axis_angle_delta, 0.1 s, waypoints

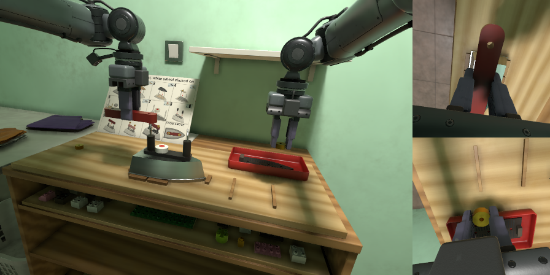R 348 -285 149, 1 0 -100, -8 100 0, 26. L 291 107 186, 0 1 -100, 100 1 0, 25. Base. Camera -204 -221 321, 92 22 -31, 25 -97 7

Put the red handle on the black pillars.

right position: -0.3 0.3 0.8; rotation: 0.01 0.00 1.00 14.9; gripper: 0.0
left position: 0.7 -2.8 0.1; rotation: 0.11 -0.32 0.94 0.7; gripper: 0.0
base: 0.0 0.0 0.0
